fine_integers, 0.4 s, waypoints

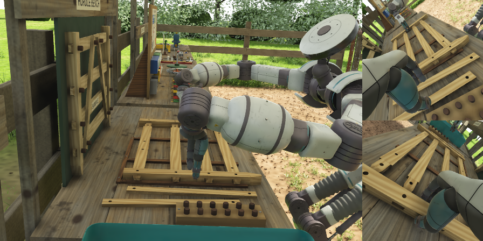R 745 -273 28, 0 -2 -100, -1 100 -2, 34, tips 22 30 153, 30 84 154, 6 85 155. L 747 545 136, 0 0 -100, 1 100 0, 42, tips 21 -27 153, 30 -90 154, 6 -89 154. Base. Camera 834 1540 588, -3 -96 -29, -100 2 5
74452,-27273,2808,87,-31414,292,3419,2172,2981,15285,3033,8426,15407,562,8455,15469,74733,54484,13626,-137,-31404,21,4240,2127,-2670,15320,3001,-8958,15444,555,-8942,15446,0,0,0

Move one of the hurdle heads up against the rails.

74324,-25323,2813,-24,-31415,180,1898,2363,5280,14681,2933,6925,15007,601,7628,15186,74737,54519,13575,-136,-31405,29,4260,2089,-2679,15312,3001,-8987,15470,548,-9044,15478,0,-56,-3
